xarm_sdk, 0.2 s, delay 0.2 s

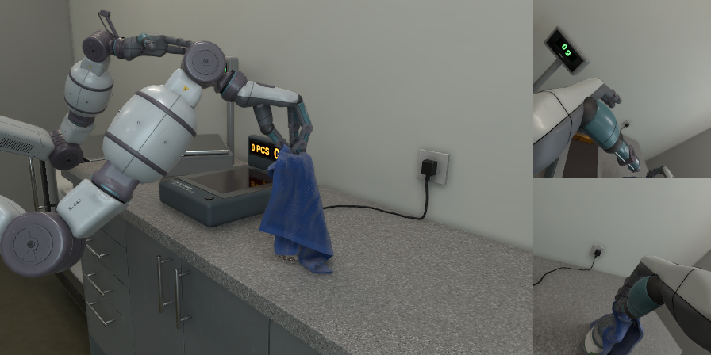R 972 -344 246, 34 -5 -94, 93 -16 34, 0, tips 23 47 154, 30 65 156, 6 61 152. L 777 163 448, 47 -88 -10, -88 -47 0, 119, tips 21 13 152, 30 -130 154, 6 -130 154. Camera 644 -1240 446, 28 92 -27, 96 -29 2
right.set_servo_cartesian([972.1, -343.8, 245.8, 159.9, -0.1, 80.4])
right.set_gripper_position(0)
right.move_thumb(22.6, 47.1, 153.6)
right.move_index(30.3, 64.5, 155.5)
right.move_middle(5.6, 61.3, 151.6)
left.set_servo_cartesian([776.7, 162.6, 448.4, -178.7, -84.0, -63.1])
left.set_gripper_position(850)
left.move_thumb(21.4, 13.5, 151.9)
left.move_index(29.9, -129.5, 153.6)
left.move_middle(5.8, -130.1, 154.5)

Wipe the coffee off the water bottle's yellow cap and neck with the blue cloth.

right.set_servo_cartesian([972.5, -344.6, 241.4, 160.1, -0.2, 80.4])
right.move_thumb(26.1, 81.3, 138.1)
right.move_index(28.3, 38.9, 143.4)
right.move_middle(6.1, 56.6, 148.8)
left.set_servo_cartesian([777.4, 162.2, 448.0, -178.9, -84.0, -62.9])
